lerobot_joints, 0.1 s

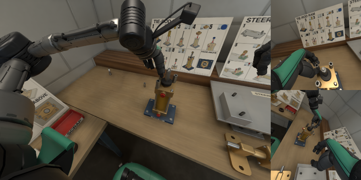R joints 110 66 -69 108 118 -82 -22, 442 -184 1120, 1 0 -100, 34 94 1, 26, tips 14 26 124, 24 67 125, 6 67 125, -10 40 66, -21 39 59. L joints 112 54 -82 131 67 -83 102, 466 76 1048, 11 -34 -93, -96 -28 -1, 9, tips 15 -36 124, 23 -59 125, 6 -59 126, -9 -40 65, -21 -39 59. Torso joints 208. Base. Head 24 36. Camera 152 35 1259, 63 33 -70, 40 -91 -7
{"right_j1.pos": 110.0, "right_j2.pos": 65.9, "right_j3.pos": -69.1, "right_j4.pos": 108.1, "right_j5.pos": 118.4, "right_j6.pos": -82.3, "right_j7.pos": -21.7, "right_grip.pos": 27, "right_thumb_x.pos": 14.5, "right_thumb_y.pos": 26.5, "right_thumb_z.pos": 124.0, "right_index_x.pos": 23.7, "right_index_y.pos": 67.1, "right_index_z.pos": 125.2, "right_middle_x.pos": 6.2, "right_middle_y.pos": 67.5, "right_middle_z.pos": 124.9, "right_ring_x.pos": -9.9, "right_ring_y.pos": 40.2, "right_ring_z.pos": 65.9, "right_little_x.pos": -21.1, "right_little_y.pos": 38.7, "right_little_z.pos": 59.3, "left_j1.pos": 111.8, "left_j2.pos": 53.6, "left_j3.pos": -82.4, "left_j4.pos": 130.7, "left_j5.pos": 67.5, "left_j6.pos": -83.1, "left_j7.pos": 101.6, "left_grip.pos": 9, "left_thumb_x.pos": 14.6, "left_thumb_y.pos": -35.6, "left_thumb_z.pos": 124.3, "left_index_x.pos": 23.4, "left_index_y.pos": -58.9, "left_index_z.pos": 124.8, "left_middle_x.pos": 6.2, "left_middle_y.pos": -59.4, "left_middle_z.pos": 125.6, "left_ring_x.pos": -9.5, "left_ring_y.pos": -40.1, "left_ring_z.pos": 65.1, "left_little_x.pos": -21.0, "left_little_y.pos": -38.7, "left_little_z.pos": 59.0, "t1.pos": 208.1, "forward.pos": 0.0, "left.pos": 0.0, "turn_left.pos": 0.0, "pan.pos": 24.1, "tilt.pos": 36.1}

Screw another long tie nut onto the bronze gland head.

{"right_j1.pos": 109.9, "right_j2.pos": 66.0, "right_j3.pos": -69.1, "right_j4.pos": 108.0, "right_j5.pos": 118.5, "right_j6.pos": -82.3, "right_j7.pos": -21.8, "right_grip.pos": 27, "right_thumb_x.pos": 14.6, "right_thumb_y.pos": 26.4, "right_thumb_z.pos": 124.0, "right_index_x.pos": 23.6, "right_index_y.pos": 67.1, "right_index_z.pos": 125.2, "right_middle_x.pos": 6.2, "right_middle_y.pos": 67.5, "right_middle_z.pos": 124.9, "right_ring_x.pos": -10.3, "right_ring_y.pos": 39.5, "right_ring_z.pos": 65.4, "right_little_x.pos": -20.7, "right_little_y.pos": 38.6, "right_little_z.pos": 59.2, "left_j1.pos": 107.3, "left_j2.pos": 59.6, "left_j3.pos": -79.1, "left_j4.pos": 126.3, "left_j5.pos": 78.6, "left_j6.pos": -67.9, "left_j7.pos": 70.0, "left_grip.pos": 0, "left_thumb_x.pos": 18.6, "left_thumb_y.pos": -61.6, "left_thumb_z.pos": 112.3, "left_index_x.pos": 22.0, "left_index_y.pos": -47.3, "left_index_z.pos": 120.0, "left_middle_x.pos": 5.4, "left_middle_y.pos": -43.4, "left_middle_z.pos": 118.5, "left_ring_x.pos": -9.5, "left_ring_y.pos": -40.1, "left_ring_z.pos": 62.1, "left_little_x.pos": -20.4, "left_little_y.pos": -38.7, "left_little_z.pos": 56.8, "t1.pos": 208.1, "forward.pos": 0.1, "left.pos": 0.0, "turn_left.pos": 0.0, "pan.pos": 24.1, "tilt.pos": 36.0}
